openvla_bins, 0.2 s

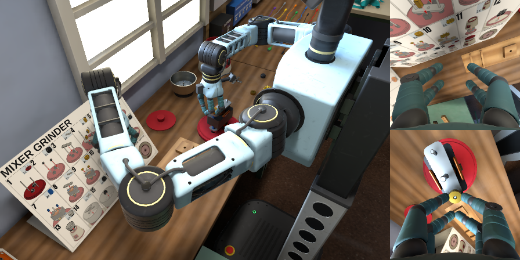R 54 -71 1034, 1 71 70, 45 63 -64, 19, tips 18 -17 130, 19 18 130, -19 7 127, -19 -7 127. L -214 53 820, 1 71 70, 76 -46 46, 43, tips 19 30 131, 19 -30 131, -19 -29 131, -19 30 131. Base. Camera 815, 0 -71 -70

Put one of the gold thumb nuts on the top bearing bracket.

128 124 132 128 184 183 9 128 127 129 128 131 129 128 128 128 128 128 128 128 128 128 128 128 128 99 128 128 128 128 128 128 128 128 128 128 128 128 128 128 128
